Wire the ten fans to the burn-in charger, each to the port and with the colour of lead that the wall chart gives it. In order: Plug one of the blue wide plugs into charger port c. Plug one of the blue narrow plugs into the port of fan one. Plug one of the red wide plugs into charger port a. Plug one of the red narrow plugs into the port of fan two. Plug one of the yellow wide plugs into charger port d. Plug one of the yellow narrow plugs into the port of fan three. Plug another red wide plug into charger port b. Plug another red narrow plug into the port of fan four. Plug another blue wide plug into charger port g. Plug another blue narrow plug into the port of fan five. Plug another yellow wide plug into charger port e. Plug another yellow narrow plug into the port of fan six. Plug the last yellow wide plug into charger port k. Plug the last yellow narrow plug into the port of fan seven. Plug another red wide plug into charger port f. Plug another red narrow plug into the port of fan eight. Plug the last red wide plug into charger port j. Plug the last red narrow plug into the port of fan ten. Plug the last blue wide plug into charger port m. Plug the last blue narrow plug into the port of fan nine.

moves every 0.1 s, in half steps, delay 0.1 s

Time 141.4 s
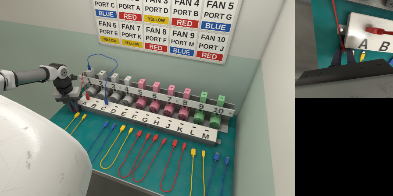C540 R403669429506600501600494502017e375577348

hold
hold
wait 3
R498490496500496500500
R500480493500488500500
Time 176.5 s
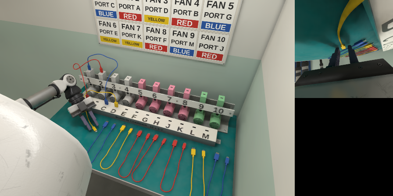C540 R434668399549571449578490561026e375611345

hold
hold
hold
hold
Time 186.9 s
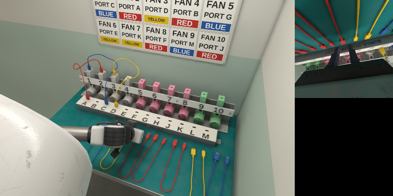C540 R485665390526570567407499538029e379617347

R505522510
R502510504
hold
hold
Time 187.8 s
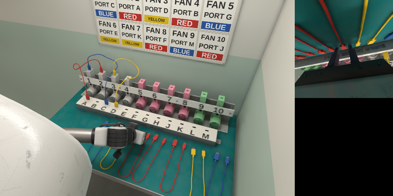C540 R486668392526570566408499538022e380619348

hold
hold
hold
R498484499501502503500e499484506
R496466500505508508500e496460514
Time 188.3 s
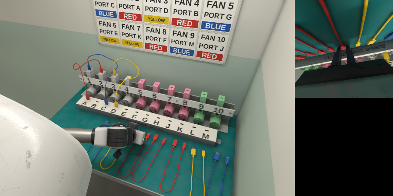C540 R486667392526570566408498538016e380618348

R485442502508522521500
R468424506513538536500
R445418513520556552500
R427424516525566562500e457302459
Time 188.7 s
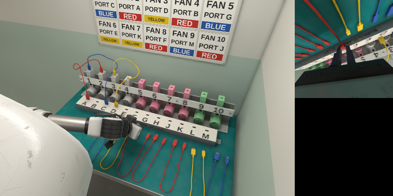C540 R479653393526570566423474558016e375595350

R419428518528572569500e465298434
R417432517527574571500e464350410
R415448521527576571500e454420395
R412466526529576572500e450472397
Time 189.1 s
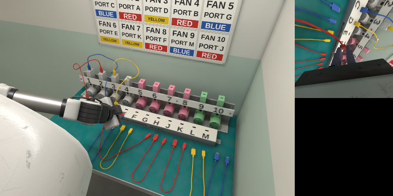C540 R463640397526570567482436575016e367564333

R407492532529576572500e455502409
R407514537529576572500e461520422
R405528540529576572500e475512440
R405532540529574572500e483504452
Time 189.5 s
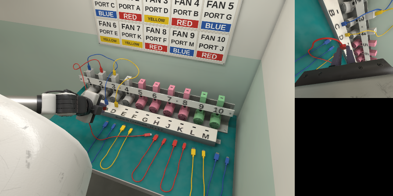C540 R444641404527569567552431551016e360566317

R404532538528574573500e490494463
R408532540528574573500e496494476
R424528547528572569500e503492499
R450526559525566562500e509494527
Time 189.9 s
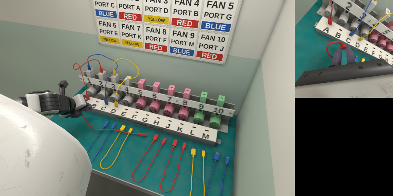C540 R426647412526569567593463501016e359564312

R490522574520556555500e521498565
R523518585517544545500
R539516582513530532500
R534516570509518520500
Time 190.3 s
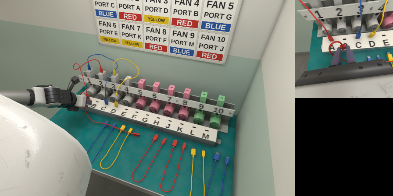C540 R427651428526569567594496467016e364564327

R521514546504508509500
R512510526
R504506509
R503502502500500500500
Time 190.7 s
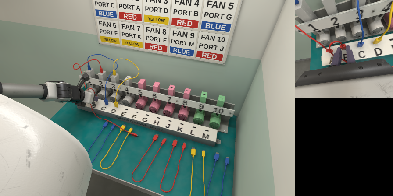C540 R430654435526569567593500464016e368566334

R500500500
hold
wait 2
R502504501499502502500
R502508501
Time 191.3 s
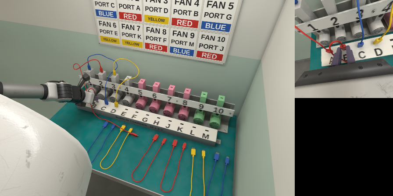C540 R430654435526569567593501464016e368566334

R501510503499502502500
R499510502499502502500
R499510502
R499510502499500502500
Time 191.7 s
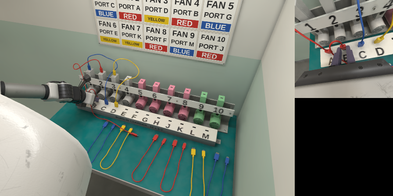C540 R431656435526570566592502462016e369566336

R499510502
R499512502
R501516503
R503518502
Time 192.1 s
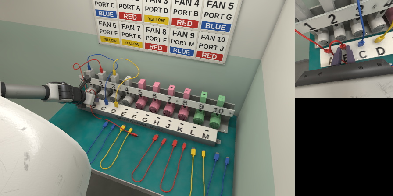C540 R431657435526570566592502462016e369567336

hold
R501514503
R501518503
R501520505
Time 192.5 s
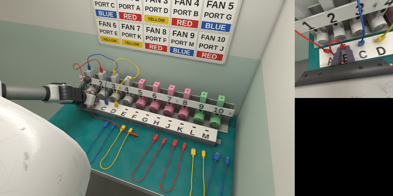C540 R431657435526570567592502462016e368568336

R501524505
R501518505
R502520504
R501518503
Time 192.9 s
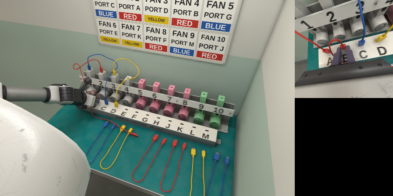C540 R431658435526570567593502462016e368570336

R499510502
R498502499
R499500497
hold
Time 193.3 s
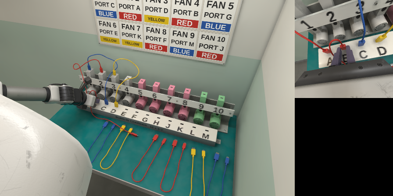C540 R431658435526570566593502462016e368569336

hold
R501500498498500499514
hold
hold
hold
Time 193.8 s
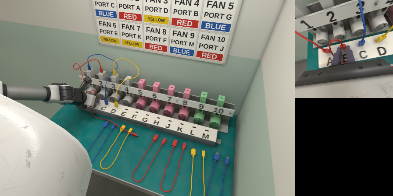C540 R431658435526571566593501462027e368568337

hold
hold
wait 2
R495492492
R493482481
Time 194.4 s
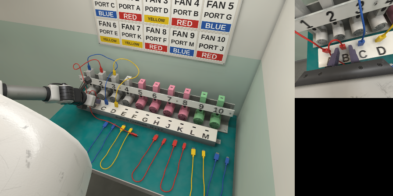C540 R431658435526571566593501462030e368567336

R491466464495494501500e494464471
R496458449483488501495e497454467
R512460430464472501500e509454485
R528470419445456502492e513476506
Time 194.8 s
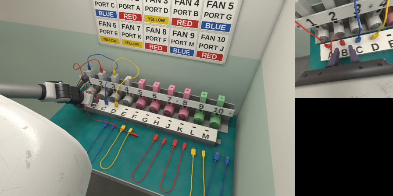C540 R430651427522576562595499468029e368559331

R549482413432444496500e508520529
R564490415428440487500e510550546
R576500425432440470500e510562548
R586508436434440455500
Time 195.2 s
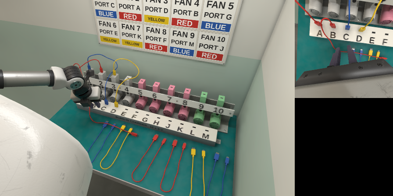C540 R440648410509595528599488509022e370566337

R591512443434440448500
R593512447429440447500
R594510450423442453500
R589512454423446457500
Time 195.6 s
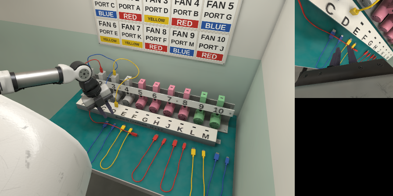C540 R458650399539592493577472558022e370581343

R578520461431456463500
R564528471444462466500
R544530482465472474500
R523526493481482481500
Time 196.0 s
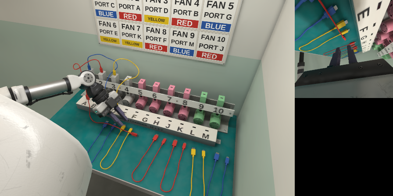C540 R473654392566570472549489587022e372598345

R508514498
hold
R500500500
hold
hold
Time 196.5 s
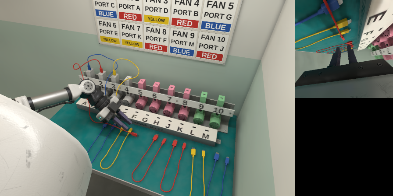C540 R475657391571565472544491589022e371602344

R505510499493490503503
R513520498487480506505
R521532496482474510500
R524538496484474511500
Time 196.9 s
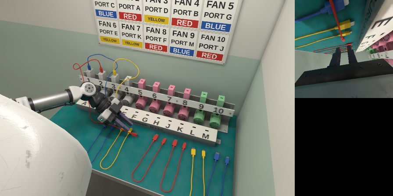C540 R477661391571565475534499594026e372601344

R519538495489482507500
R514532497
R509522496
R505514496
